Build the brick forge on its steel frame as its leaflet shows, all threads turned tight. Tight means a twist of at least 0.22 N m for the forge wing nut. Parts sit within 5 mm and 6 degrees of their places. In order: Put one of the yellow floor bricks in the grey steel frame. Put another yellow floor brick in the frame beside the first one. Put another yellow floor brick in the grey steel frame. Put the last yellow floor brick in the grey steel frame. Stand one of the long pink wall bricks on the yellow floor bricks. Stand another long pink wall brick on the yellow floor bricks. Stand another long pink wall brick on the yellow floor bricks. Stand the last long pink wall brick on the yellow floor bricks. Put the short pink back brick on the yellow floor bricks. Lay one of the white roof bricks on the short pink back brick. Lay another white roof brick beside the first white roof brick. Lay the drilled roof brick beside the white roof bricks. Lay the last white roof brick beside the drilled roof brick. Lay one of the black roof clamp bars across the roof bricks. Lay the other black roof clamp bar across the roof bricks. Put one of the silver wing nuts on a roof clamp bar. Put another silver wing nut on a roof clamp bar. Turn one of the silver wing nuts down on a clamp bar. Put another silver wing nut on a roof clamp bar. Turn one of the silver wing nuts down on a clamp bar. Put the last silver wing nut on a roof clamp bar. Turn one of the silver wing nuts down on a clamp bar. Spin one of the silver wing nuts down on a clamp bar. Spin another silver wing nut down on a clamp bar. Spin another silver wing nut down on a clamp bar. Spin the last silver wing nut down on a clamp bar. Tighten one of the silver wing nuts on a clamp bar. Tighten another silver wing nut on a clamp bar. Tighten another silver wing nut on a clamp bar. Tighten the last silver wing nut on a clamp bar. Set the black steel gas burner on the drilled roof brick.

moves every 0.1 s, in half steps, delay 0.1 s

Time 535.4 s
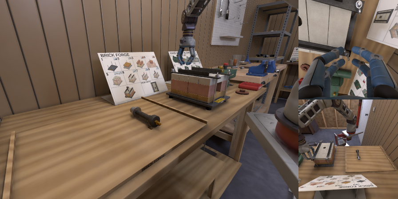C520 R560519475498600500410498543018t518483647i518517647m482517647r482484647e572429384

R503512505500476498500
R502504500
hold
hold
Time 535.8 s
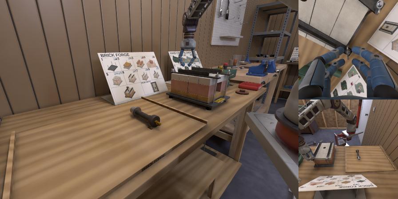C520 R561521476499600500404499529018t518483647i518517647m482517647r482484647e572430385

R500514500t501503500i500498500m500497500r500502500
R500524500t501506500i500495500m500494500r500506500
R500520500500488500500t500506500
R500506500500476500500t500506500i500495500m500494500r500506500
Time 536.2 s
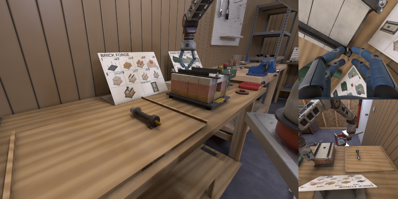C520 R561524476499600500404499528011t519487647i518514647m482514647r482487647e572431386

R500500500500482500500t500506500i500495500m500494500r500506500
Rt500506500i500495500m500494500r500506500
Ri500498500m500494499r500501499
R498500500500508500500t500510495i500485493m500485493r500516492
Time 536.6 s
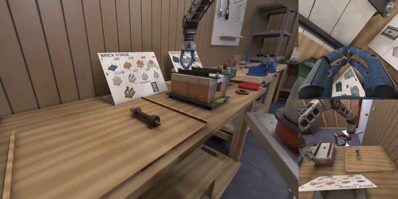C520 R562524476499600500402499518001t518493648i518510647m482508648r482490648e572431386

R498500500500544500500t500519488i500471483m500472483r500530482
R498500500500582500500t500527482i500463474m500464473r500539473
R498498502500600500500i500465475
R498498502500606500500t500526483i500465476r500537474
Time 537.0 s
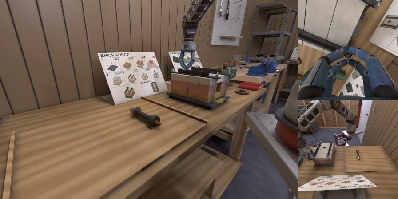C520 R562525476499600500417500556000t518494646i518508646m482506646r482492646e571432386

R498498502500606500500
R498496502500606500500
R498496502500606500500
R498498502500604500500
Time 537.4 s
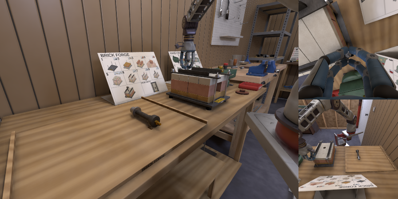C520 R562525476500600500482500598000t518494646i518508646m482506646r482492646e571432386

R498498502500604500500
R498496502500604500500
R497496504502590500500
R497498504502574500500
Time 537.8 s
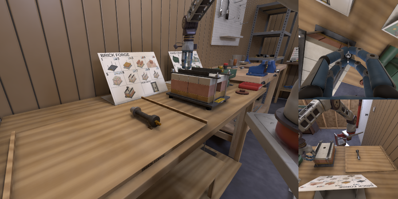C520 R561525476500600499556501583000t518494646i518508646m482506646r482492646e571432386

R497496504500566500500
R497496504500564500500
R499498504502564500500
R499496504502566500500i500466477r500535476
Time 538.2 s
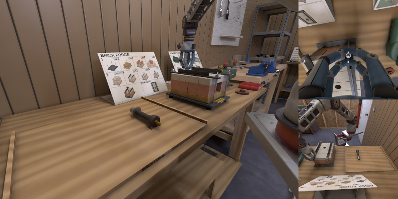C520 R561525475499600500589501546000t518494646i518507646m482507646r482493646e571432386

R499496504500566500500
R499498504500566500500
R499498504500566500500
R499496504500566500500
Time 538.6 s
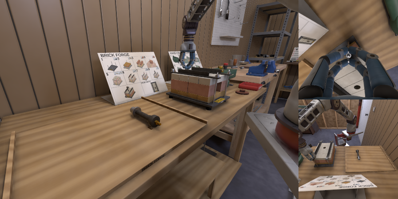C520 R561525476499600500600501499000t518494646i518507646m482507647r482494646e571432386

R502496502500566498500
R502498502500562498500m500462473r500532477
R502498502500542500500
R502498502500520500500i500468478r500531478
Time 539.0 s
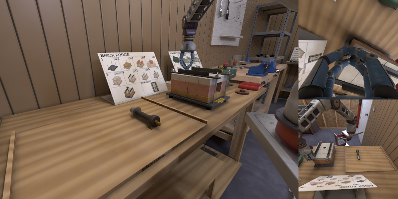C520 R561525476500600500590500456000t518493647i518506645m482509647r482495646e571432386

R502498502500508500500
R502498502500506500500
R502498502500508500500
R502498502500508500500
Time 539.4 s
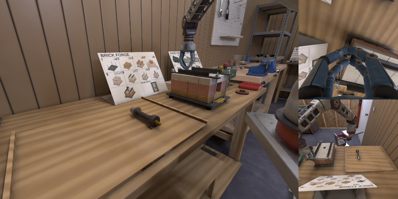C520 R561525476500600500587500451000t518493647i518506645m482509647r482495646e571432386

R502498502500508500500
hold
R502498502500506500500
R502498502500508500500
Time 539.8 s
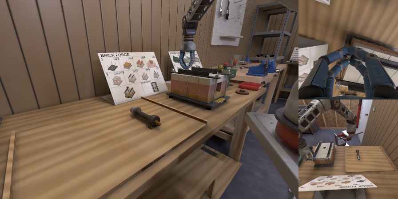C520 R561525476500600500585500448000t518493647i518506645m482509647r482495646e571432386

R502498502502508500500t501528482i500469479m500461472r500530479
R502498502502508500500
R502498502500508500500
R502498502500508500500
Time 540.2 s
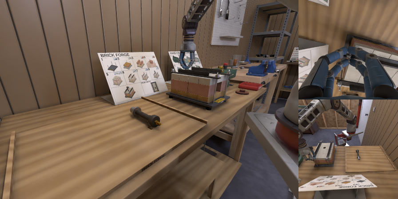C520 R561525476500600500583500445000t518493647i518506645m482509647r482495646e571432386

R502498502500508500500
R502498502500508500500
R502496502500508500500
R502498502500508500500
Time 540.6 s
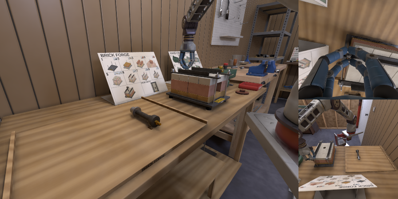C520 R561525476500600500581500441000t518493647i518506645m482509647r482496646e571432386

R502498502500508500500r499530481
R502496502500508500500
hold
R502498502500508500500
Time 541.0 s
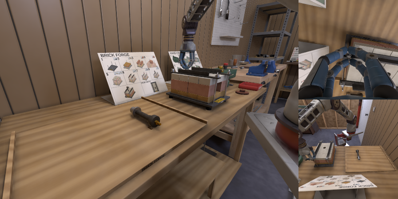C520 R561525476500600500579500439000t518493647i518506645m482509647r482496646e571432386

hold
R502498502502508500500
R502498502502512500500
R502498502500516500500t501529481i499470480m499459471r499528481
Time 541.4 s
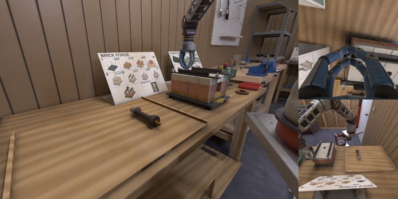C520 R561525476500600500577500436000t518492647i518506645m482510647r482496646e571432386

R502498502500518500500
R502498502500518500500
R502498502500518500500
R502498502500518500500
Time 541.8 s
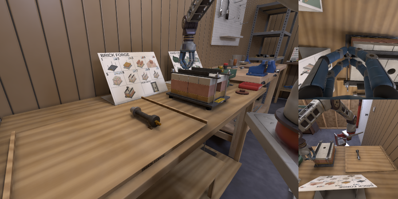C520 R561525476500600500569500428000t518493647i518506645m482510647r482496646e571432386

R502498502500514500500
R502498500500510500500
R500500500500498500500
hold
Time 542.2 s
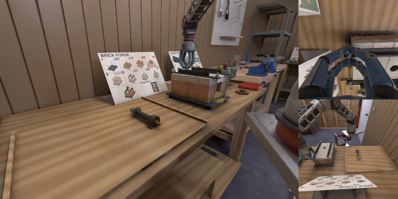C520 R561525476500600500565500424000t518492647i518506645m482510647r482496646e571432386

hold
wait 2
R500498500t501520489i499479488m499471483r499519489
R500496500t500505498i500495498m500492497r500505498
Rt500499500i500501500m500500501r500499500
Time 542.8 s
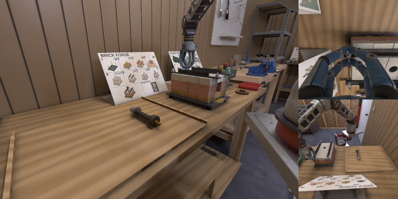C520 R561525476500600500567500425000t518492647i518506646m482510647r482495646e571432386

R500492500m500501500
R500486500t500500499
R500482500t500500499i500500499m500500499r500500499
R500476500t500497499i500503499m500502499r500497499
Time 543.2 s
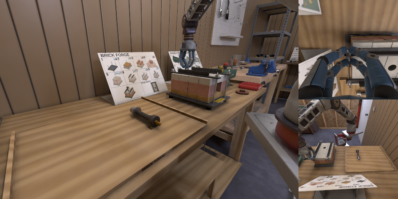C520 R561522476500600500566500425001t518490646i518508645m482512647r482494646e571431386

R502474498500496500500t500493500i500508500m500506499r500490500
R512482488500474500500i500508501
R523494473500448500500r500492501
R533498461500422500500i500503501m500501500
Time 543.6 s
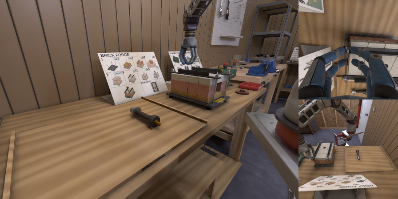C520 R564518473500600500580500439015t518484646i518515646m482517646r482485646e573427383

R540500454500406500500
R544500450500398500500
R544500450500396500500
R544500452500396502500
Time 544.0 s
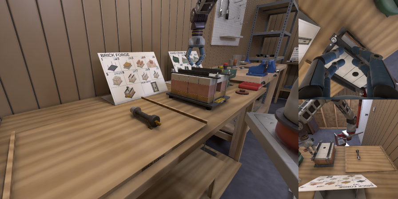C520 R573518463500600500600500509017t518483646i518516646m482517646r482483646e577417375

R544500452500396502500
R544500450500396500500
R544498450500396498500
R543500450500396500500
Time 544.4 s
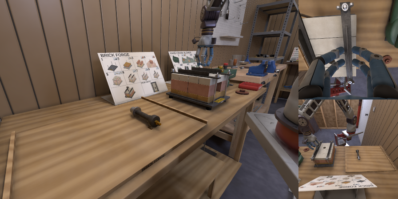C520 R583518452500600501564500577017t518483646i518516646m482517646r482483646e582410368

R543500450498398500500
R544500450500398500500
R544500450500396500500
R544500452500396500500
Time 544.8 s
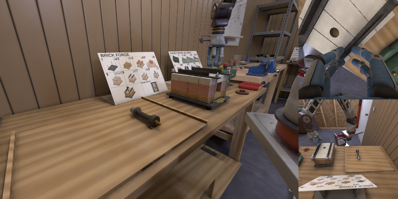C520 R592518441499600500491499600017t518483646i518516646m482517646r482483646e586404361

R542500452500396500500
R543500450498396500500
R540502454500402500500
R532510467500426500500
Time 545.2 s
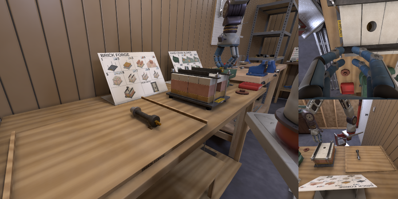C520 R601519430499600500425499566017t518483646i518516646m482517646r482483646e590399354

R520516479500452498500
R509512491500476498500
hold
R500500500
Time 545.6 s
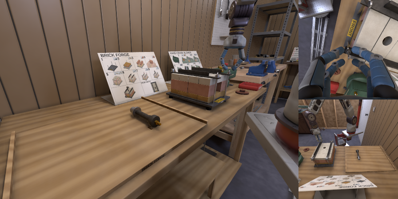C520 R604521428500600500412499547017t518483646i518516646m482517646r482483646e591399353

R498500500498500500500
hold
R500500500500500500500
R500502500t500501500i500499500m500499500r500501500
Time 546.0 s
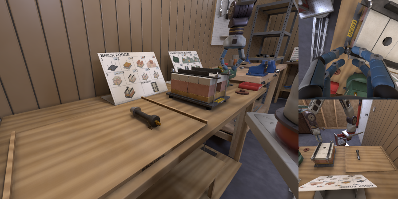C520 R604521427500600500412500547017t518483646i518516646m482517646r482483646e591399353

R498512498t500504500i500496500m500495500r500505500
R498520498t500504500
R500516498502488500500t500504500i500496500m500495500r500505500
R500506500502476502500t500504500i500496500m500495500r500505500
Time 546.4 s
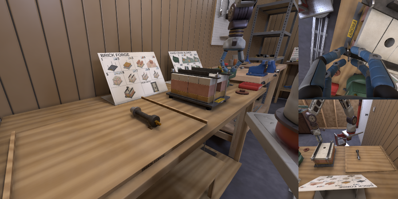C520 R604524427500600500410499544009t518488646i518513646m482512647r482488646e591400354

R500500500500482502500t500504500i500496500m500495500r500505500
R500500500500494500500t500504500i500495500m500495500r500505500
Rt500504500i500501500m500495500r500500499
R500500500500506500500t500504500i500501500m500496500r500500499
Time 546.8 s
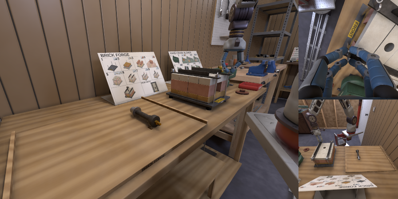C520 R604524427499600501407499537002t518492646i518511647m482508647r482490647e592400354

R500500500500544500500t500506497i500488495m500490495r500513495
R500500500500586500500t500516491i500473486m500476485r500528486
R500502500498606500500t500525483i500464476m500463473r500536476
R500500500498608500500t500527482i500467477m500461471
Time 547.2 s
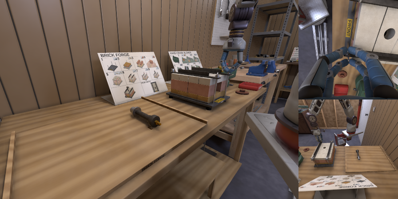C520 R604524427499600500438499579000t518493646i518506645m482508647r482494645e592400354

R500500502500608500500i500468478m500461472r500533477
R500500502500610500500t501526484r500533478
R500500502500610502500m500462473
R500500502500606502500
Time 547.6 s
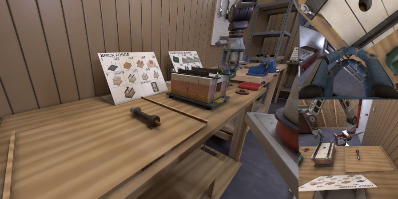C520 R604524427499600500515500599000t518493646i518506645m482508647r482495645e592400355

R500500502500592500500
R500500502500576500500
R500500502500568500500
R500500502500564500500
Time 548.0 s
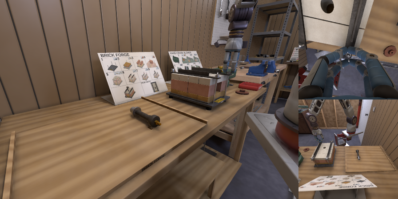C520 R604524427499600500568500573000t518492646i518506645m482508647r482495645e591400355

R500500502500548500500
R500500502500532502500i500469480
R500500502500526502500
R502500502500524500500
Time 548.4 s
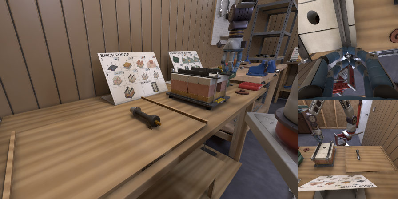C520 R604524427499600500586501552000t518492646i518506645m482508647r482495645e592400355

R502500502500522500500
R500500502502522500500
R500500502502524500500t500527483r500531479
R500500502500524500500
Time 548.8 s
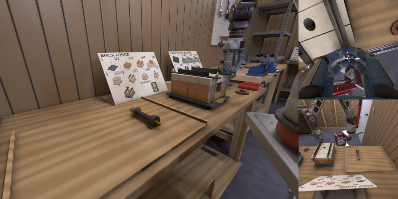C520 R604524427499600501593501537000t518492646i518505645m482509647r482495645e592400354

R502500502500524500500
R502500502500524500500
R500500502500524500500i500471481m500461472
R500500502500524500500
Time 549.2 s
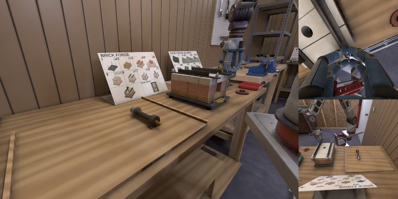C520 R604524427499600500598501522000t518492646i518505645m482509647r482495645e592400355

R502500502500524500500
R502500502500524500500
R500500502500524500500
R500500502500524500500
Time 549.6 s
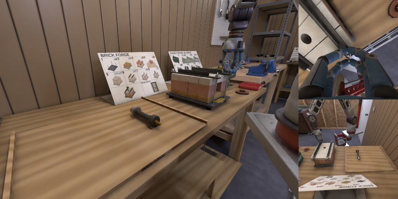C520 R604524427499600500600501506000t518491646i518505645m482509647r482496645e591400355

R502500502500524500500
R502500502502524500500
R502500502502524500500i500472482r500530480
R502500502500524500500
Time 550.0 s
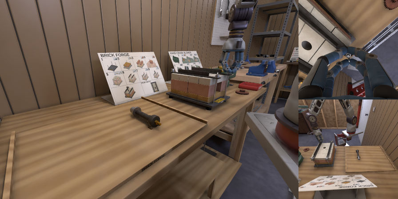C520 R604524427499600501599501489000t518491646i518505645m482509647r482496645e592400354

R502500502500524500500
R502500502500524500500
R502500502500524500500
R502500502500522500500
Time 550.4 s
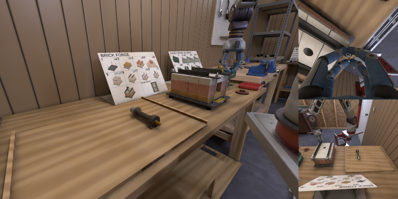C520 R604524427499600500596501473000t518492646i518505645m482509647r482495645e592400355

R502500502500520500500
R502500502500516500500
R502500502500516500500
R502500502500514500500
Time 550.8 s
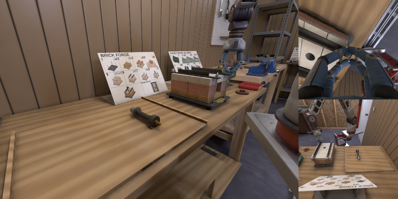C520 R604524427499600500592501461000t518492646i518505645m482509647r482495645e592400355

R502500502500510500500
R502500502500508500500t501528482i500472482m500460471
R502500502500506500500
R502500502500506500500
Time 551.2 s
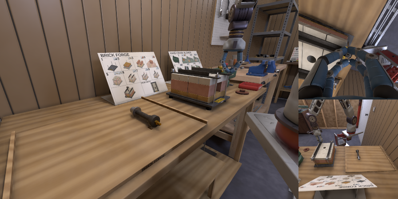C520 R604524427499600500590501456000t518492646i518505645m482509647r482495645e592400355

R502498502502506500500
R502498502502506500500
R502500502500510500500
R502500502500514500500
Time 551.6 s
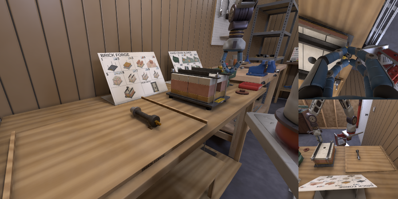C520 R604524427499600500587501451000t518492646i518505645m482509647r482495645e592400355

R502498502500514500500
R502498502500514500500
R502500502500516500500i499472483
R502500502500516500500r499529481
